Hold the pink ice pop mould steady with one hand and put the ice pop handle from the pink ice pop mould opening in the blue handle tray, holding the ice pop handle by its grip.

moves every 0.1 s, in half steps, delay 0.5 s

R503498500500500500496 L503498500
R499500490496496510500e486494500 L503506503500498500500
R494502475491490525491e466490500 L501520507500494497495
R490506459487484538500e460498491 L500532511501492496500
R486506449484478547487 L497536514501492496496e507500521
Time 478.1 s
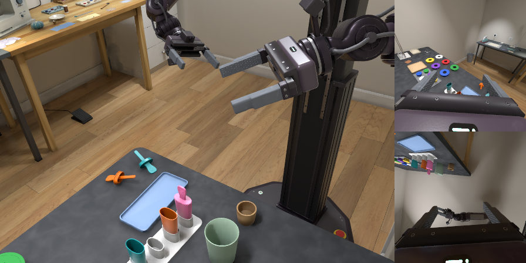C536 R497608478547523415581527552110e515544566 L509570374405530490490500599110e632571425

R483506443480476551500 L497540514501490493500e516496513
R485508442479476552494 L499546516501488493496e520494509
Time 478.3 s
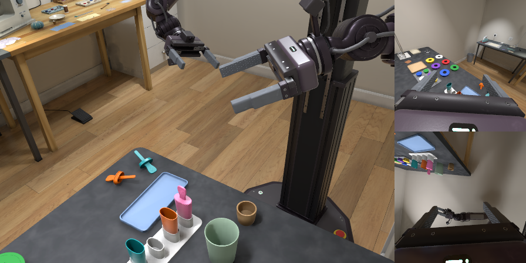C536 R497608477547523415580530552110e514544566 L509570375405530490489500599110e632571426

R485508442479474552500 L499550518501486493500e518496507
R486508443480472551494 L499550518501486493496e514496503
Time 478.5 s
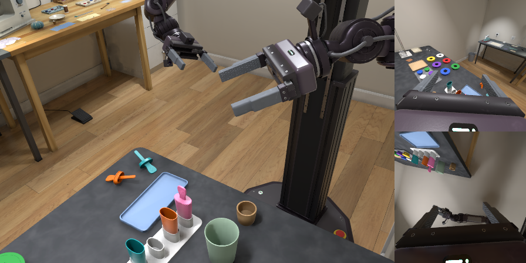C536 R496609472549526417571544555101e509543565 L508574376406532487486500599105e632571429

R485508445479472549500 L497550517501488493500e508496500
R483508443476470549494 L496550516501488493496e503498500
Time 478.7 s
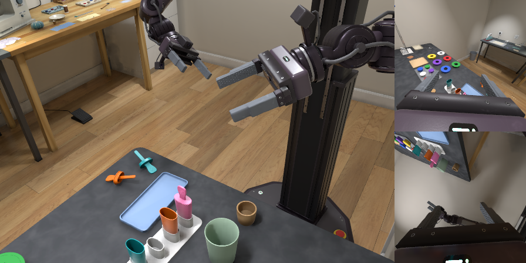C536 R494610466551529419556561557095e504545562 L508578377408535484483500598101e634571430

R485508442476470549500 L496552518501486493500e500500497
R485506442477470548495 L496552518503486492496e497502494
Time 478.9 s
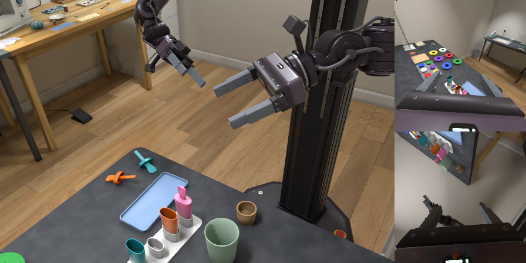C536 R492611459553533422536575556089e499546559 L507584379410537479478500597097e636570431

R485508442476468547500 L497552517503486492500e490504493
R485508442476466547494 L497552517503488494497e487504493
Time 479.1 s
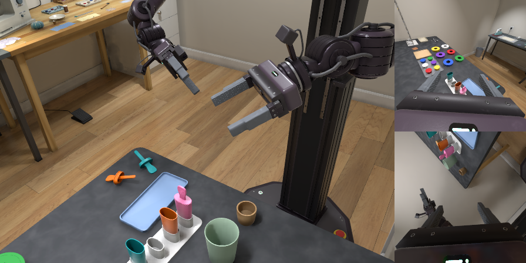C536 R490612453555537425515584552083e494547554 L506590381412540475473500596093e637570431

R486508443474466545500 L497552517503488494500e483504491
R486508443474466545494 L494550517504486493496e479506490
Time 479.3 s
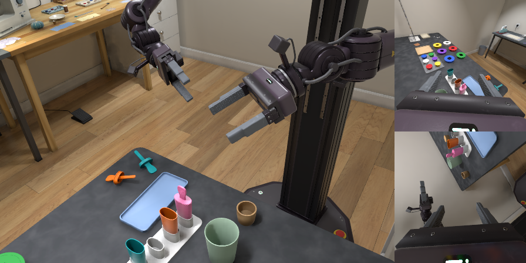C536 R488613446556540428492590544077e488548549 L505596383414543471468500595089e637570431

R486508443474464542500 L494550517504486493500e473508490
R486510443474464542494 L496552516503488494496e472506491
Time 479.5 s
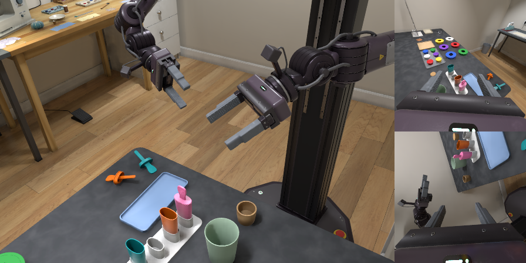C536 R486614440558544431471590533072e484549542 L505602385417546467463500593085e636570430

R487510442474462542500 L494552514503488494500e469506491
R487510442473462541495 L491550514504488493497e465508490
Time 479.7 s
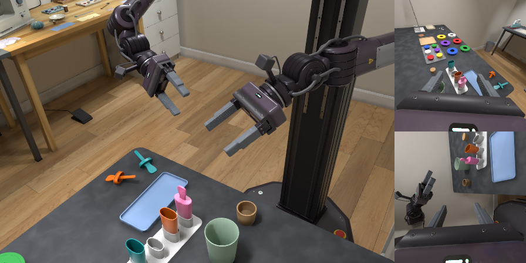C536 R484616433559547434452586519066e480550535 L504608387420548464459500591082e635570429

R489510441474462540500 L491552514504488493500e462508490
R489512441474460540494 L491552511503488494497e459506490
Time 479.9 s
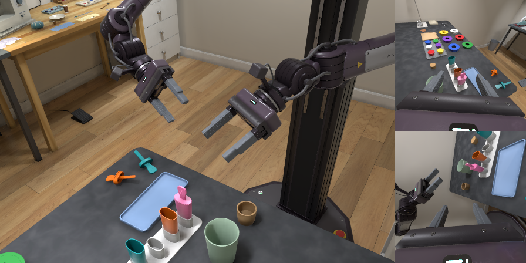C536 R482617427560550438437578502060e476550528 L503614388424551460454500589078e632571428

R489512441473458538500 L491548508504490496500e459502490
R490512439472458537495 L492544506504492496500e459502487
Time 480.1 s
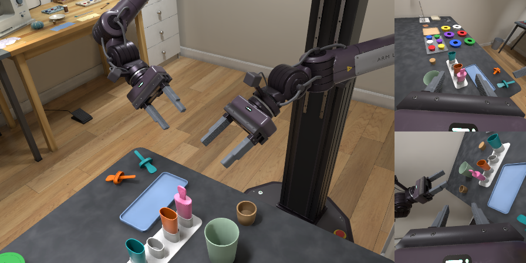C536 R480618420560554441426566485054e473549520 L502620390427553457450500587074e629572427

R494514441473460535500 L490538504503492497500e459502484
R499518442476462532500 L490532501503494497500e462500482
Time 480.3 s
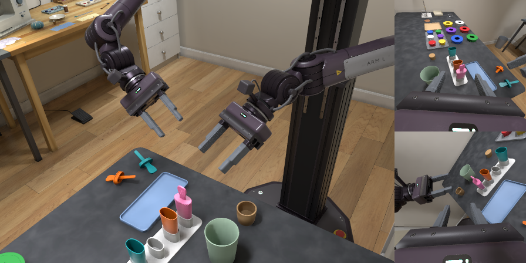C536 R479620413561557444421552467049e471548511 L501626391430556455446500584071e625573426

R503520449479468527500 L490524499503496497500e468498484
R509520458484476521500 L492518494e472498486
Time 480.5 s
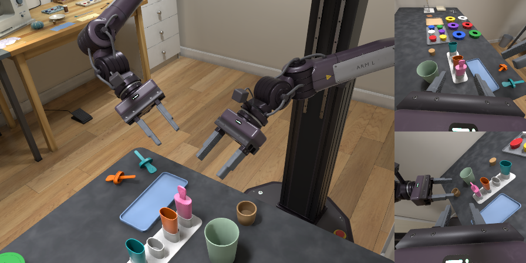C536 R477621407561560448422536449043e469546500 L499632392433558453443500582068e621573425

R510514473493486513500 L496510496e480500491
R507502490497496506497 L497502500500500500500e490500496
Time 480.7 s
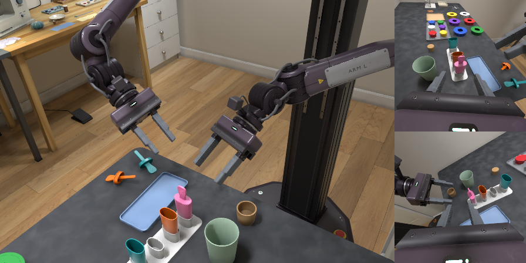C536 R476623400561562451427520434038e469543489 L498636393435559452440500580068e617573424

R506498503499500501500
R504498507
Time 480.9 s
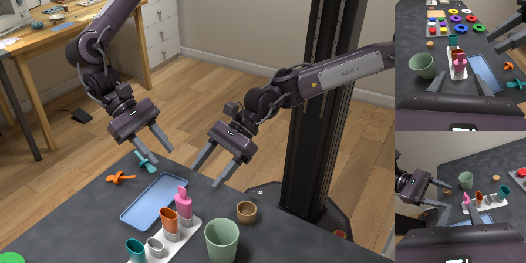C536 R476626394561565454435507424038e472540477 L496639392437560451439500579068e613573422

L501498501
hold
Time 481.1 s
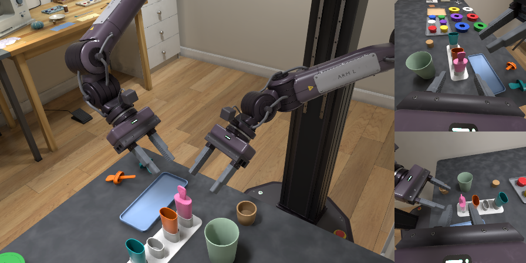C536 R476628390560566455440501420038e476538469 L496641392437560451438500579068e612573421

hold
R506496503
